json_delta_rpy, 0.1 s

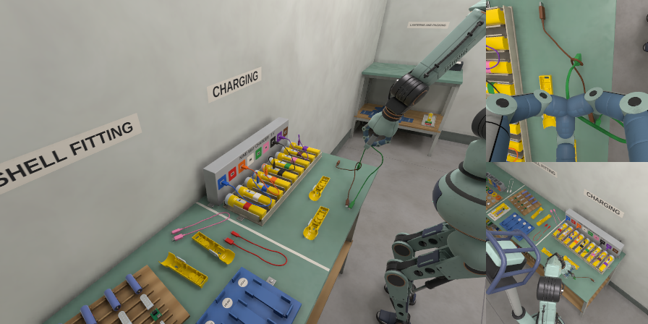R 325 137 204, 31 -21 -93, -77 51 -38, 0, tips 0 -6 133, 7 3 131, -7 2 131. Base. Camera 194 1087 679, 52 -67 -53, -81 -59 -4

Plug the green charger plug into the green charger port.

{"arm": {"position": {"x": 2.4, "y": -0.8, "z": 3.9}}}
